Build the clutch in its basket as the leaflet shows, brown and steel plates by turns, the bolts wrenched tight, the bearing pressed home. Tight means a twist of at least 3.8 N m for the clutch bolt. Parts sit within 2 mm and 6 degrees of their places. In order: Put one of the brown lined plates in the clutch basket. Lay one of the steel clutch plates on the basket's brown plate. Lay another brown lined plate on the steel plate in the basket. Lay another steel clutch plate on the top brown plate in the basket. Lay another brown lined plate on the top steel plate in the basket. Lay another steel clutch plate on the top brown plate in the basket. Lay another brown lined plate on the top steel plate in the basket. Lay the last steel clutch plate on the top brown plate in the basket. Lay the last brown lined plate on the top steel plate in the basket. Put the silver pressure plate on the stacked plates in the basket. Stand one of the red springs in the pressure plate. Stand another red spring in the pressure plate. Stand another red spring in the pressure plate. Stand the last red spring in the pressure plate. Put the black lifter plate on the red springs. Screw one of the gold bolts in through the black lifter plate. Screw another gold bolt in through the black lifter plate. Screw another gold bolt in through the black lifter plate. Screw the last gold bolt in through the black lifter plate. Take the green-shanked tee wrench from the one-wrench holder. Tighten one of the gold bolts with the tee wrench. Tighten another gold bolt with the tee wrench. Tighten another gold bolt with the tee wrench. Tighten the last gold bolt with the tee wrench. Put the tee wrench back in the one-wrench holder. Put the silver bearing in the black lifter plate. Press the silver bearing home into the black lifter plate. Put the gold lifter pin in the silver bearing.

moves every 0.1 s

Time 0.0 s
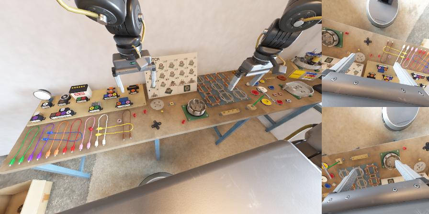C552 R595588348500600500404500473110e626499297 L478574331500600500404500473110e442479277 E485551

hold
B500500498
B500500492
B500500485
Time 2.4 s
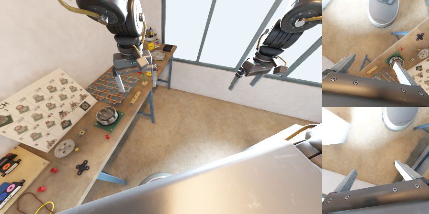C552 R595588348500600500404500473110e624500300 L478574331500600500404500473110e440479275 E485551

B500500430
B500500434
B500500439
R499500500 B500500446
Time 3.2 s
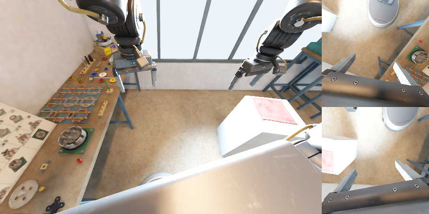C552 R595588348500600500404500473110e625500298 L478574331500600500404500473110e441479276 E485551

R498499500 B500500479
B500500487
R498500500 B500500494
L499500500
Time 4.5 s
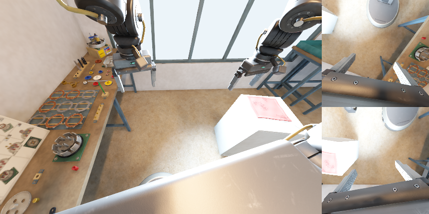C551 R595588349500600500404500473110e625500298 L478573331500600500404500473110e442479278 E485551

B541500500
B549500500
B555500500
B559500500
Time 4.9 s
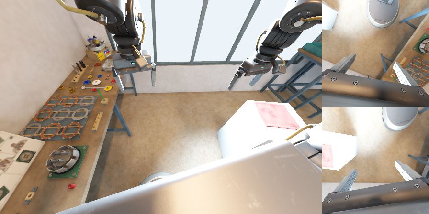C552 R595588349500600500404500473110e626500298 L478574331500600500404500473110e442479278 E485551

B563500500
B567500500
B569500500
B570500500
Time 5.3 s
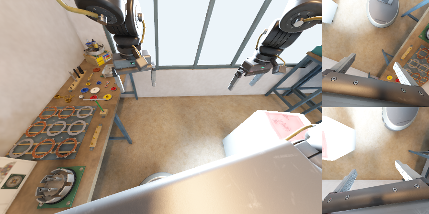C552 R595588349500600500404500473110e626500298 L478574331500600500404500473110e442479277 E485551

B569500500
B567500500
B565500500
B561500500
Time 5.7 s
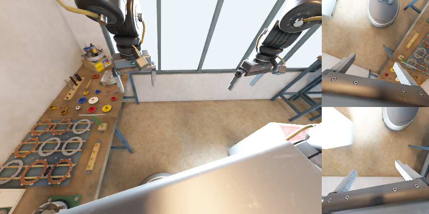C552 R595588348500600500404500473110e626499297 L478574331500600500404500473110e442479277 E485551

B555500500
B551500501
B543500500
B535500500
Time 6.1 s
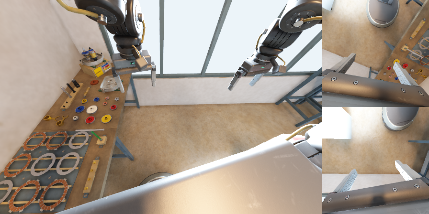C552 R595588348500600500404500473110e626499296 L478574331500600500404500473110e442479276 E485551

B527500500
B519500500
B510500500
B503500502
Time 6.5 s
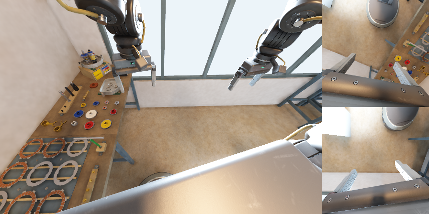C552 R595588348500600500404500473110e626499297 L478574331500600500404500473110e442479276 E485551

B499500506
B499500512
B500500519
B500500526
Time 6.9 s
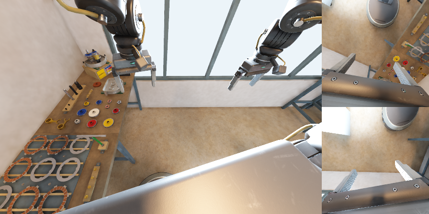C552 R595588349500600500404500473110e625500298 L478574331500600500404500473110e441479278 E485551

R498500502 B500500532
L498500500 B500500539
R499499499 B500500544
B500500549
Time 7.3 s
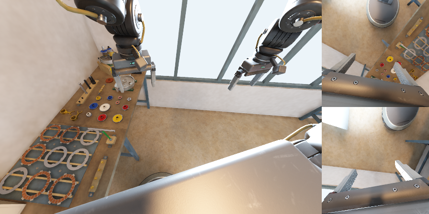C552 R594588348500600500404500473110e625499297 L478574331500600500404500473110e441479277 E485551

R498500500 B500500554
R499500501 B500500560
R499500501 L499500500 B500500565
B500500568
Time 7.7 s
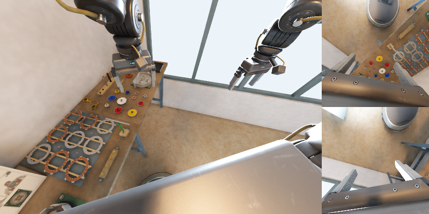C552 R594588349500600500404500473110e625499297 L478574331500600500404500473110e441479277 E485551

B500500570
B500500574
B500500578
B500500580
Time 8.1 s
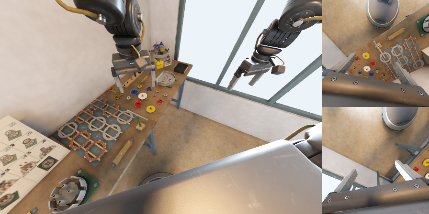C552 R594588349500600500404500473110e625499298 L478574331500600500404500473110e441479277 E485551

R499499500 B500500582
B500500583
L499500499 B500500584
B500500585
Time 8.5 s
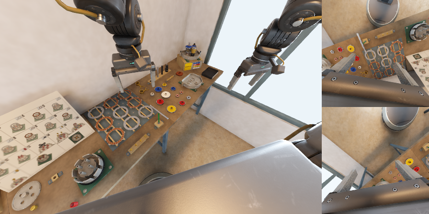C552 R594588349500600500404500473110e625499298 L477574331500600500404500473110e441479277 E485551

B500500584
B500500583
B500500583
B500500579
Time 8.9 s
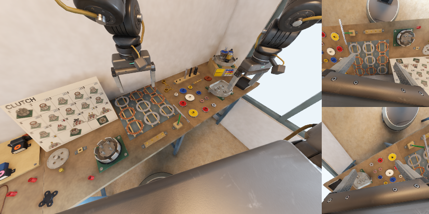C552 R594588349500600500404500473110e625499298 L477574331500600500404500473110e441479277 E485551

B500500577
B500500576
B500500571
B500500568
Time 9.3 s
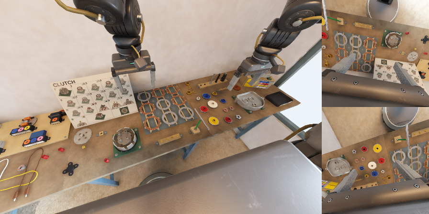C552 R594588349500600500404500473110e625499298 L477574331500600500404500473110e442479277 E485551

B500500564
R500500499 B500500559
B500500554
R501500499 B500500549
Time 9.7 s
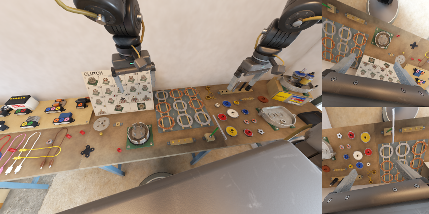C552 R594588349500600500404500473110e625499298 L477574331500600500404500473110e442479277 E485551

B500500543
L501499500 B500500539
B500500532
L501500500 B500500526
